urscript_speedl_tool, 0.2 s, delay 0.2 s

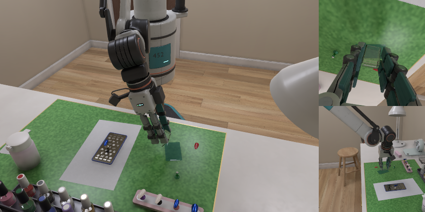R -6 474 517, 29 96 -6, 22 0 98, 32. Camera 545, -1 59 81, 100 2 0

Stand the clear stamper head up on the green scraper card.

speedl(in_tool([0.014, 0.005, 0.066, 0.12, -1.08, 0.14]), a=5)
rq_move(199)
